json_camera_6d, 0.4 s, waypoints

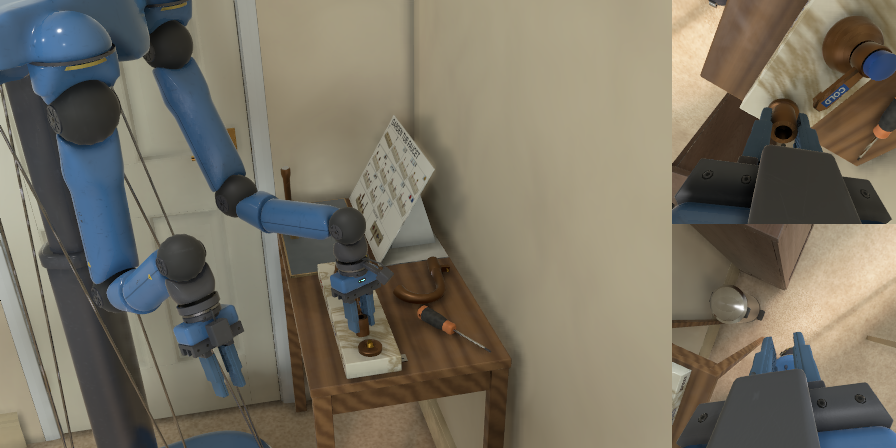R -175 261 1191, 31 93 18, -72 36 -59, 24. L 54 209 1550, 14 92 36, 81 -32 50, 30. Base. Camera 1009, -6 -88 -47
{"right": {"position": [-0.175, 0.261, 1.191], "rotation": [0.615, -0.051, -0.787, -0.725, 0.356, -0.590], "gripper": 0.024}, "left": {"position": [0.054, 0.209, 1.550], "rotation": [-0.573, -0.227, 0.787, 0.808, -0.317, 0.497], "gripper": 0.030}, "base": [0.000, 0.000, 0.000]}

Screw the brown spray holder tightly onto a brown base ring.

{"right": {"position": [-0.175, 0.261, 1.191], "rotation": [0.616, -0.050, -0.786, -0.725, 0.356, -0.590], "gripper": 0.024}, "left": {"position": [0.055, 0.209, 1.548], "rotation": [-0.573, -0.227, 0.788, 0.808, -0.317, 0.496], "gripper": 0.020}, "base": [0.000, 0.000, 0.000]}
